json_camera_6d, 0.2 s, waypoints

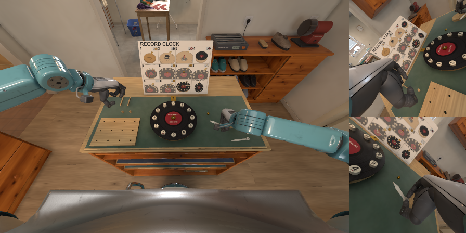R 228 44 569, 0 58 82, 17 -80 57, 3, tips 18 34 106, 18 58 108, 6 44 65. L -246 -67 505, 0 57 82, -48 72 -50, 15, tips 17 -26 106, 17 -68 108, 6 -44 74. Base. Head 0 55. Camera 551, 0 -57 -82
{"right": {"position": [0.228, 0.044, 0.569], "rotation": [-0.986, -0.135, 0.098, 0.167, -0.804, 0.570], "gripper": 0.003, "thumb": [0.018, 0.034, 0.106], "index": [0.018, 0.058, 0.108], "middle": [0.006, 0.044, 0.065]}, "left": {"position": [-0.246, -0.067, 0.505], "rotation": [0.875, 0.397, -0.279, -0.485, 0.716, -0.503], "gripper": 0.015, "thumb": [0.017, -0.026, 0.106], "index": [0.017, -0.068, 0.108], "middle": [0.006, -0.044, 0.074]}, "base": [0.000, 0.000, 0.000], "head": [-0.001, 0.959]}

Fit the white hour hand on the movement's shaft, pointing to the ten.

{"right": {"position": [0.181, 0.023, 0.560], "rotation": [-0.986, -0.133, 0.099, 0.166, -0.803, 0.573], "gripper": 0.001, "thumb": [0.018, 0.036, 0.105], "index": [0.019, 0.055, 0.106], "middle": [0.006, 0.044, 0.065]}, "left": {"position": [-0.247, -0.067, 0.505], "rotation": [0.875, 0.397, -0.279, -0.485, 0.716, -0.503], "gripper": 0.015, "thumb": [0.017, -0.026, 0.106], "index": [0.017, -0.068, 0.108], "middle": [0.006, -0.044, 0.074]}, "base": [0.000, 0.000, 0.000], "head": [-0.004, 0.960]}
